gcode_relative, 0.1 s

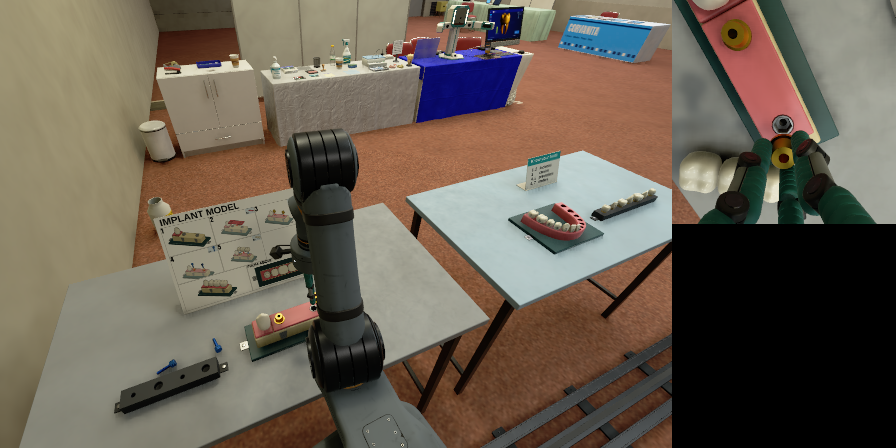R 486 -109 123, 0 0 -100, 99 13 0, 21. Base. Camera 12 123 814, 65 -41 -64, -53 -85 0

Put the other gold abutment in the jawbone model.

G91 G1 X2.0 Y2.9 Z-10.1 A0.0 B0.0 C0.0 S9.7
